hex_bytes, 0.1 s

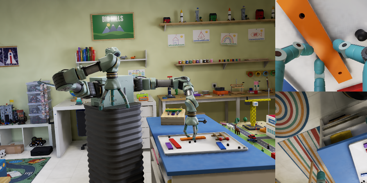R -141 226 1379, 0 100 0, 77 0 64, 142, tips 0 -82 147, 71 41 147, -71 41 147. L 357 535 1753, 0 100 0, 15 0 -99, 31, tips 0 29 146, 16 -13 144, -16 -13 144. Base. Camera 557, -1 11 99, 100 5 0

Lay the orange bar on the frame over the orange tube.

7FC8008028008008000008008008008008008008008008008167197938038007ABE40800800800800800800800800800800800800
